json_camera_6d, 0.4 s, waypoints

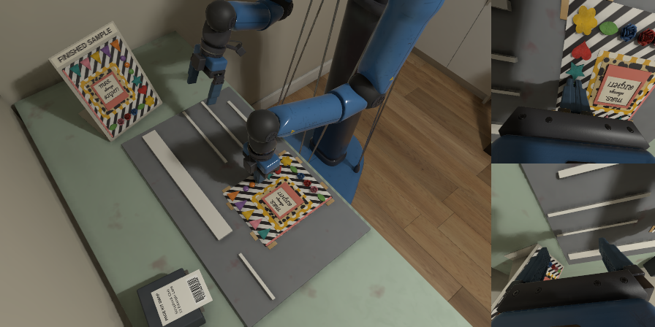R -127 -214 1044, -29 69 66, 60 68 -44, 94. L 40 36 997, 1 54 84, 60 67 -43, 3. Base. Camera 1692, 0 -54 -84
{"right": {"position": [-0.127, -0.214, 1.044], "rotation": [0.748, -0.267, 0.608, 0.595, 0.675, -0.435], "gripper": 0.094}, "left": {"position": [0.040, 0.036, 0.997], "rotation": [0.799, -0.508, 0.321, 0.601, 0.671, -0.435], "gripper": 0.003}, "base": [0.000, 0.000, 0.000]}

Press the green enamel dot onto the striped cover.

{"right": {"position": [-0.128, -0.213, 1.044], "rotation": [0.750, -0.268, 0.605, 0.594, 0.676, -0.437], "gripper": 0.094}, "left": {"position": [0.060, 0.023, 0.968], "rotation": [0.800, -0.506, 0.322, 0.600, 0.671, -0.436], "gripper": 0.043}, "base": [0.001, 0.000, -0.001]}
